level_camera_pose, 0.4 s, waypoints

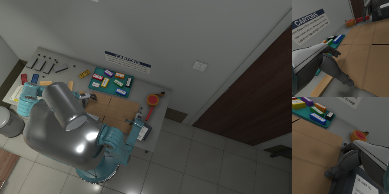R 45 1704 541, -28 96 -2, 43 14 89, 92, tips 29 -1 126, 21 106 124, 4 106 125. L -332 1703 686, 23 96 -16, -82 10 -57, 96, tips 15 10 124, 21 -102 126, 4 -103 125. Base. Camera 1758, 7 91 40, 100 -8 0
R511926385472596498543514589092t500500500i500500500m500500500 L417926422523596484418510443096t500500500i500500500m500500500 B500500500

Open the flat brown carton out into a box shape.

R512926385473596501544512589096t487489497 L395926412493599490413489452096i500498500
